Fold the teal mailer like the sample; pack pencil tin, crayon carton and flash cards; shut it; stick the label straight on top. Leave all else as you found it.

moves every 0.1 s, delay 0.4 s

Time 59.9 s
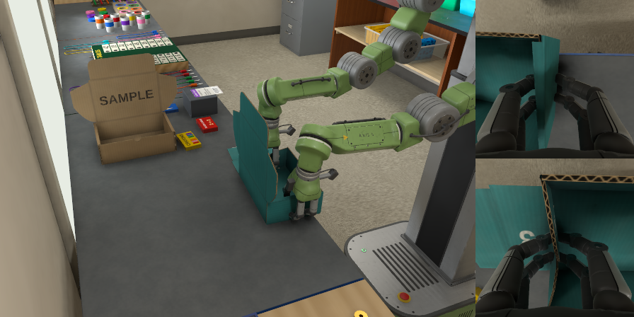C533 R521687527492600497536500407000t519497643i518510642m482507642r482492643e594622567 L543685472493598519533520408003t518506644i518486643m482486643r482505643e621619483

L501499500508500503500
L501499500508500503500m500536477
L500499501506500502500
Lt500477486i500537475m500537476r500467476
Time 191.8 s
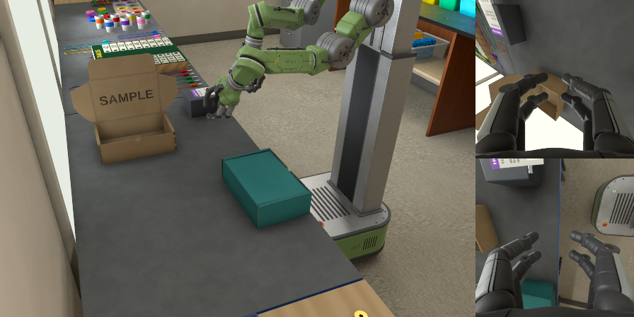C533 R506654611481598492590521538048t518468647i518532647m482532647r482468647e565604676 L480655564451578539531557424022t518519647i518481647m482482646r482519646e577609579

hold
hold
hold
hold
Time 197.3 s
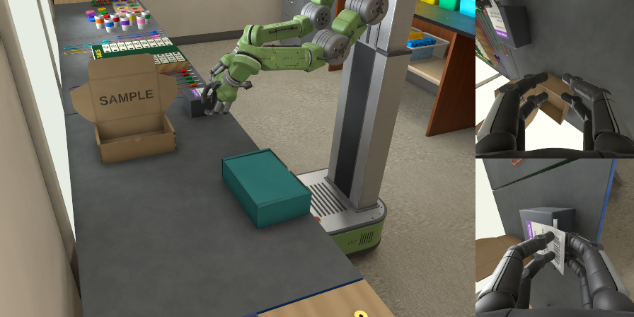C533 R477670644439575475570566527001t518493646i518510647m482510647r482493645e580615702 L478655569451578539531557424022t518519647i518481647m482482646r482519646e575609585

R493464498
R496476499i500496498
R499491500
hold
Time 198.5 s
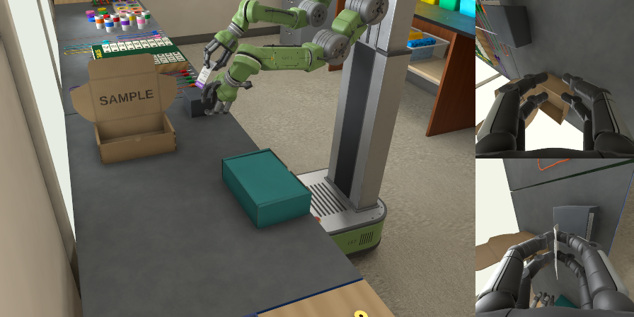C533 R472647642438575475569567527000t518494646i518507646m482506646r482493645e576612699 L479655569451578539531557424022t518519647i518481647m482482646r482519646e575609585

hold
B500502500
B501507501
R501499500 B501515501
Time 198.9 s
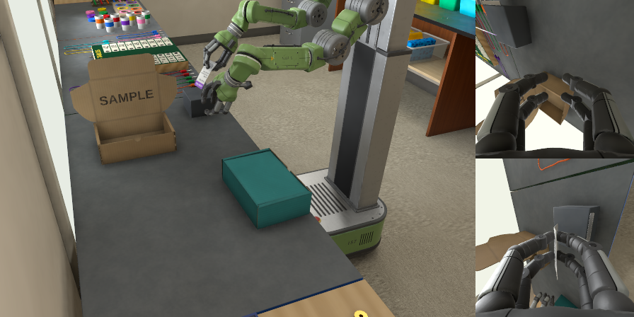C533 R472648642438575475569567527000t518494646i518507646m482507646r482493645e575612699 L479655569451578539531557424022t518519647i518481647m482482646r482519646e575609585

B502524502
B502532502
B503539503
B503545503
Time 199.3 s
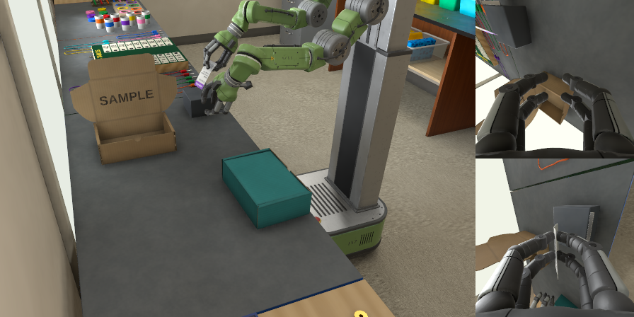C533 R472648642438574475569567527000t518494645i518507646m482507646r482494645e576612697 L479655569451578539531557424022t518519647i518481647m482482646r482519646e576609584

B504550504
B504555504
B505559504
B505563504
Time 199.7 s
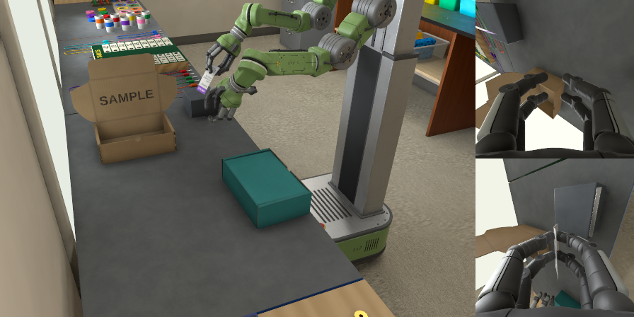C533 R476648629438575475569567528000t518494645i518507646m482507646r482494645e579612685 L483655556451578539531557424022t518519647i518481647m482482646r482519646e580609572

B505564505
B504565505
B504565505
B505564504
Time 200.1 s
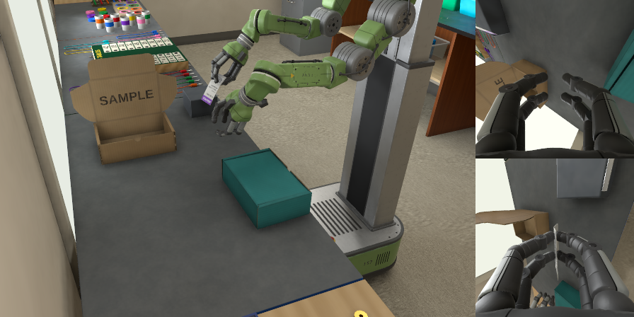C533 R483648606439574474569567528000t518494645i518507646m482507646r482494645e585612663 L491655533450578538532557424022t518519647i518481647m482482646r482519646e587609549

B505562504
B504559504
B504555504
B504549504
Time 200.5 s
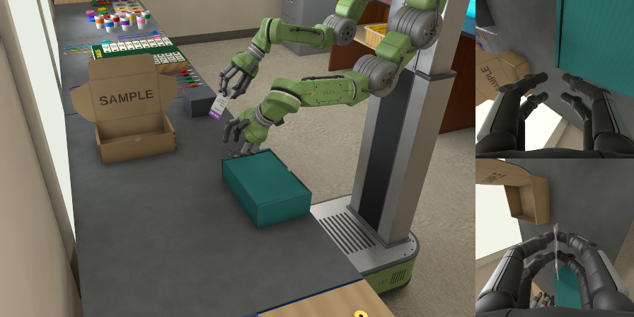C533 R492648577439575473568567529000t518494645i518507646m482507646r482494645e593612637 L501655504450578538533557425022t518519647i518481647m482482646r482519646e597609523

Rt500503499i500497499m500496499r500504498 B503544504
B502537503
B502530502
B502522501
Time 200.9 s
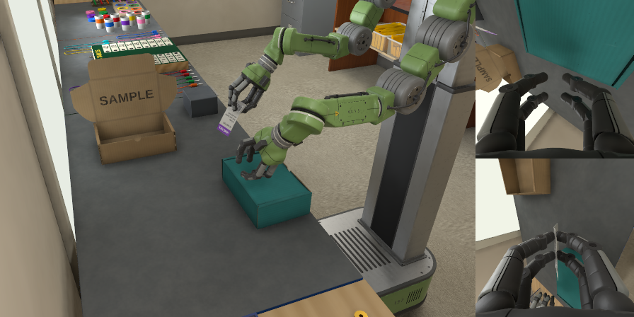C533 R500647551439575473568567530000t518494645i518507646m482507646r482494645e601612612 L510655478449578537534558426022t518519647i518481647m482482646r482519646e606609499

B502514501
B501506501
hold
hold
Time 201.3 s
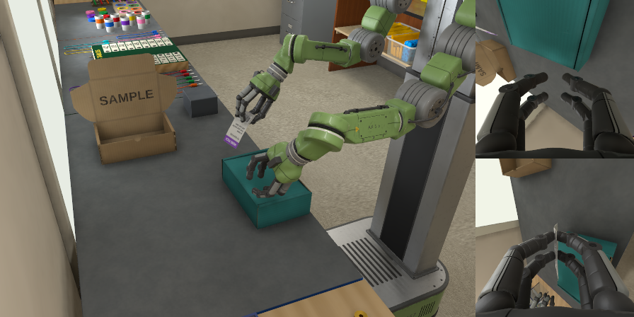C533 R506647535439574472568567531000t518494646i518508646m482507647r482494645e606612597 L516655462449578537535558426022t518519647i518481647m482482646r482519646e612610483

hold
hold
hold
hold
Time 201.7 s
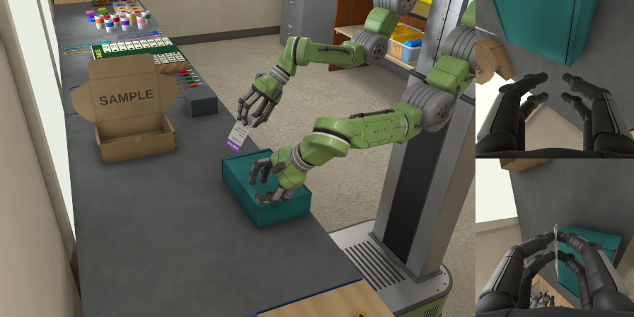C533 R507648531440575472568567531000t518494646i518508646m482507647r482494645e607612593 L517655458449578536535557426022t518519647i518481647m482482646r482519646e613609480

hold
hold
hold
R511499480499500501500 L503492516501513500500t500499500i500501500
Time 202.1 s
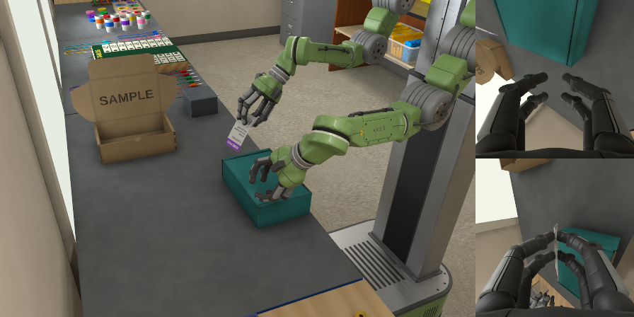C533 R507647531440574472568567531000t518494646i518508646m482507647r482494645e607612593 L517655459449578536535557426022t518519647i518481647m482482646r482519646e613609480

R520499457499500502500 L505485531502526499500
R525499446499500503500 L505481537503533499500
R525499447 L505482535503531498500
R525499448499500502500 L504488522502521499500
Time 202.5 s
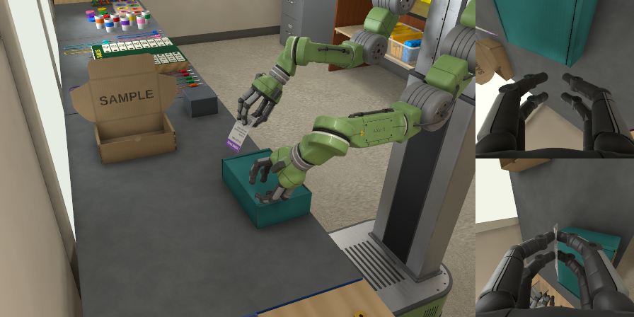C533 R507647531440575472568567531000t518494646i518508646m482507647r482494645e607612593 L517655459449578536535557426022t518519647i518481647m482482646r482519646e613609480

R523499452499500502500 L502494509
R516499469
R507498489
L501499502
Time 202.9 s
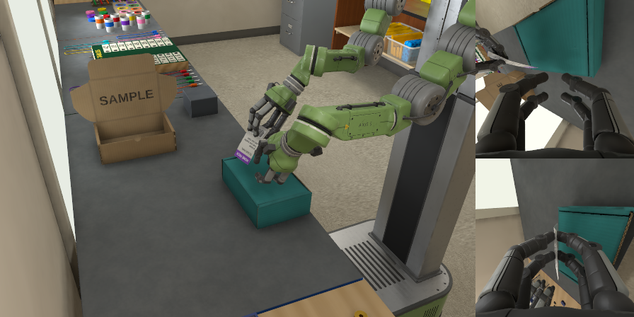C533 R516647511437572471566569530000t518494646i518508646m482507647r482494645e603612589 L520648473469577556505560420020t518518647i518482647m482482646r482519646e606604478

hold
hold
hold
R500499501 L501500500
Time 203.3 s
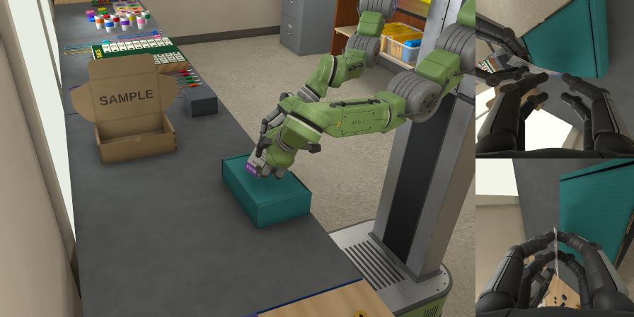C533 R522647497435571471564571529000t518494646i518508646m482507647r482494645e601612583 L520647474473577558499560420020t518518647i518482647m482482646r482519646e604602477

R500499501 L501500500
hold
hold
R501509502
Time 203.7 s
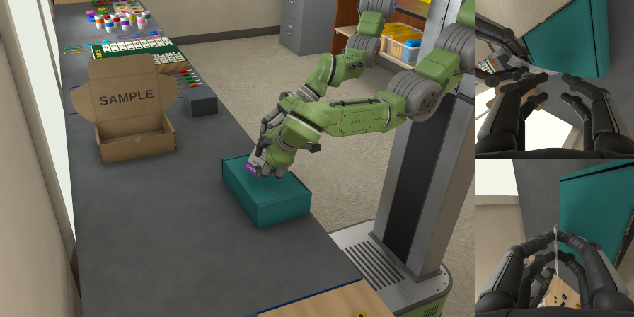C533 R522647498436571471564571529000t518494646i518508646m482507647r482494645e601612583 L520647475473577558499560420020t518518647i518482647m482482646r482519646e604602477

R501519502499500501500 L500500502
R503523503 L496503507
R506522503499500502500 L492506512
R508522504499500502500 L490508515
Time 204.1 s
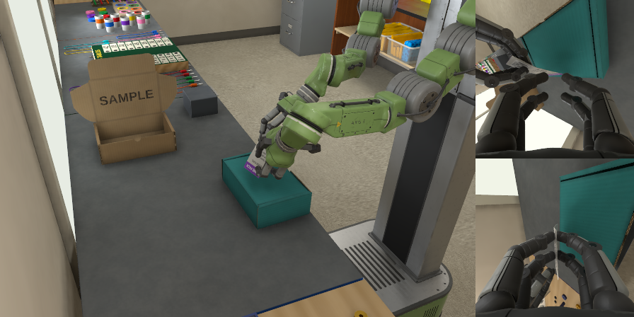C533 R522647498436571471564571529000t518494646i518508646m482507647r482494645e601612583 L520647475473577559499560420020t518518647i518482647m482482646r482519646e604602477

R509521505499500502500 L490508515
R511520506 L491508515
R512517506 L491508514
R508510504 L490508514
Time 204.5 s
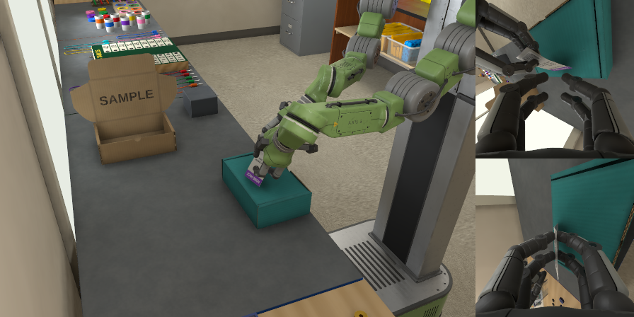C533 R523656499435570470563572529000t518494646i518508646m482507647r482494645e602614585 L518649477473577559499561420020t518518647i518482647m482482646r482519646e603602478

L491507514
R501500500 L495504509
hold
hold
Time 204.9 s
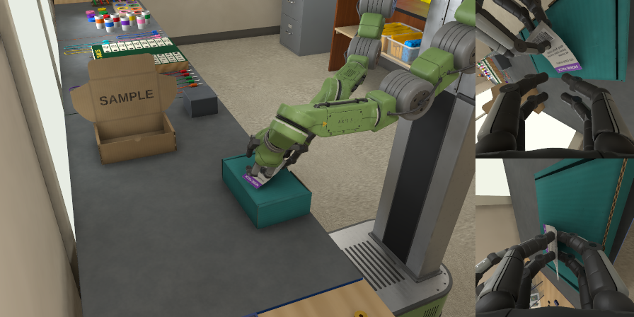C533 R527664501433568470562573528000t518494646i518508646m482507647r482494645e604615588 L514653483474577559499560420020t518518647i518482647m482482646r482519646e600602480

R501499501
hold
hold
hold
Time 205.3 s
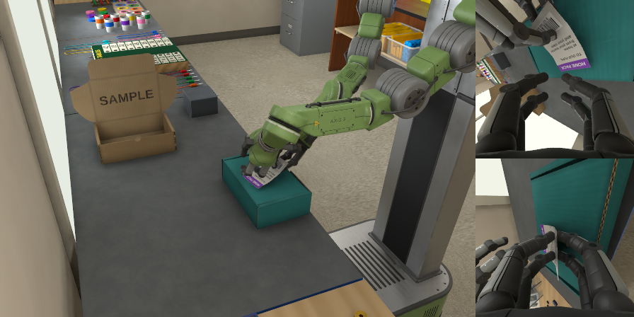C533 R527665501433568470562573528000t518494646i518508646m482507647r482494645e604616588 L511655487473577559499560420020t518518647i518482647m482482646r482519646e598602481

hold
hold
R499496500502503501500
R497492499504505502500
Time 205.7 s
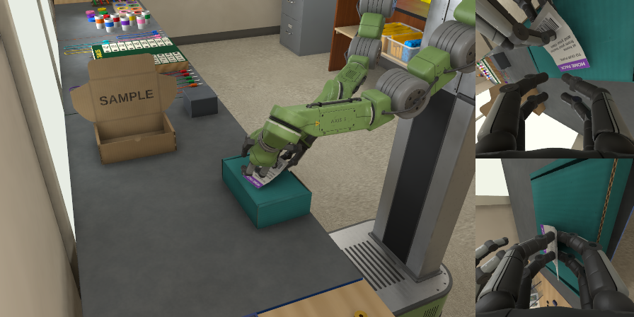C533 R527665501433568470562573528000t518494646i518508646m482507647r482494645e604616588 L511655487473577559499560420020t518518647i518482647m482482646r482519646e599602481

R497493499505506503500
R499498501505506502500
R502503502504505502500
R505506503
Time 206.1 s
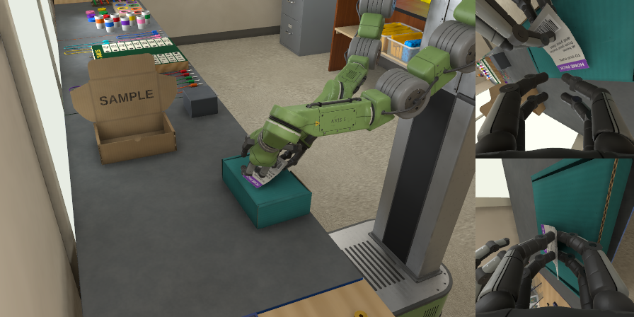C533 R527664501432568473562573528000t518494646i518508646m482507647r482494645e604615588 L511655487473577558499560420020t518518647i518482647m482482646r482519646e599602481

R504505503501501500500
hold
hold
hold
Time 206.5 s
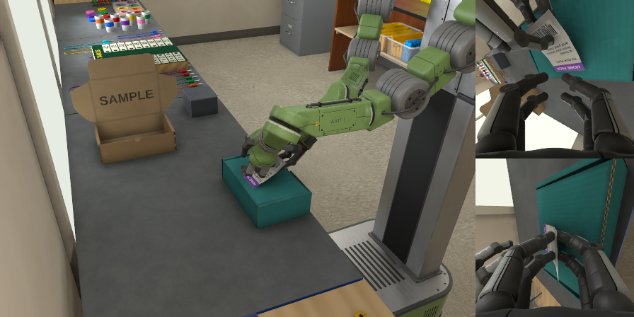C533 R526664501428567482562573528000t518494646i518508646m482507647r482494645e602615583 L511655486473577559499560420020t518518647i518482647m482482646r482519646e599602481

L501499500
hold
R501499500
hold
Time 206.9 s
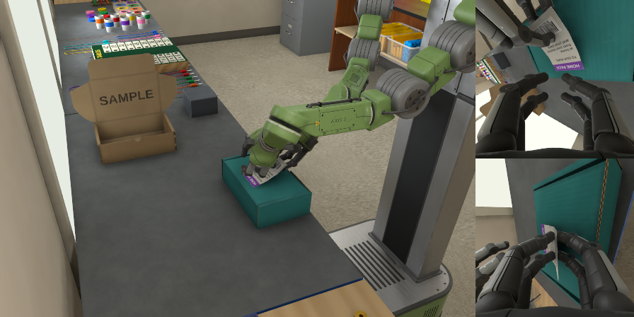C533 R527665502428568483562573528000t518494646i518508646m482507647r482494645e602615583 L511655487473577558499560420020t518518647i518482647m482482646r482519646e599602481

hold
hold
R502500499500503500500 L497507509
R503500497500505500500 L494514518
L492517522
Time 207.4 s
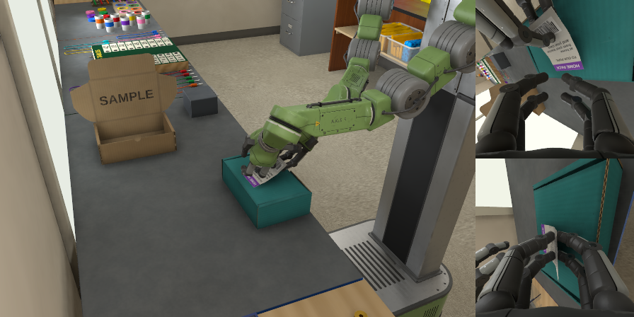C533 R527665501428568483562573528000t518494646i518508646m482507647r482494645e602615583 L511655486473577559499560420020t518518647i518482647m482482646r482519646e599602481

L492516520
L495514513
L499513506
L501511501
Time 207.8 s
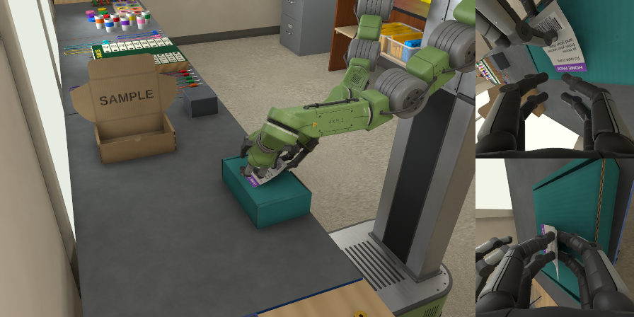C533 R528665501428568485563573526000t518494646i518508646m482507647r482494645e602615581 L510658490474577559499560420020t518518647i518482647m482482646r482519646e598603482

L502511500
L501507500
L501503500t500503501
hold
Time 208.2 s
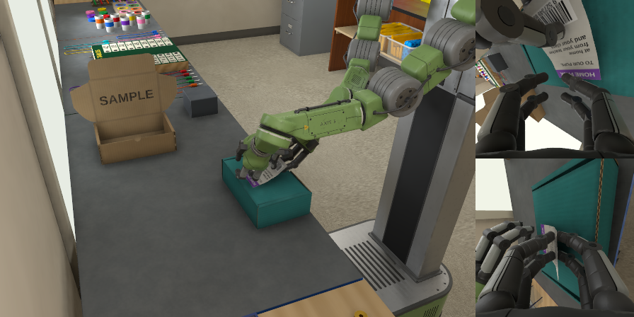C533 R528665501428568486564573525000t518494646i518508646m482507647r482494645e602615581 L507664495473577559499560420020t518518647i518482647m482482646r482519646e596603484

Lt500506502
Ri500498500m500497499r500503499 Lt500507502
Rt500501500i500499500m500499500r500501500 Lt500508502
Rt500499500i500501500m500501500r500499500
